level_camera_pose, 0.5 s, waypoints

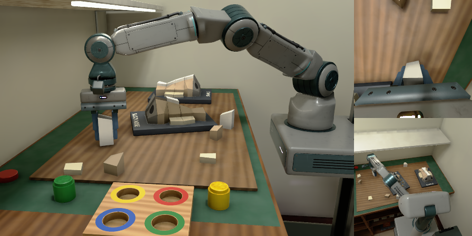R -188 296 802, -1 100 0, -98 0 -19, 35. Base. Camera 334, 0 30 95, 100 0 0
R453574451499600500402500481035 B500500500

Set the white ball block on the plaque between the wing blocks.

R469571451499600500423499436025
